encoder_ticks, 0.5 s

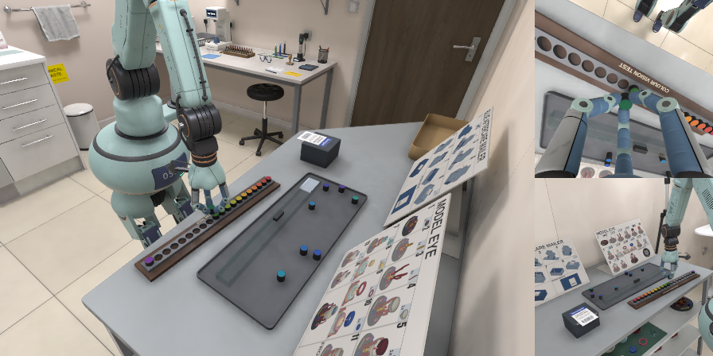R joints 16 24 128 5 22 -104, 352 -104 75, 0 1 -100, 12 99 1, 14, tips 0 -12 146, 14 8 146, -14 8 146. Torso joints 300. Base. Camera 798 -527 604, -44 69 -58, 84 55 2
2230,2324,3504,2110,2301,862,14,0,-12,146,14,8,146,-14,8,146,300,0,0,2048

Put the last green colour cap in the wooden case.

2234,2346,3513,2107,2274,852,0,0,-1,140,-2,-1,137,1,-1,137,300,0,0,2048
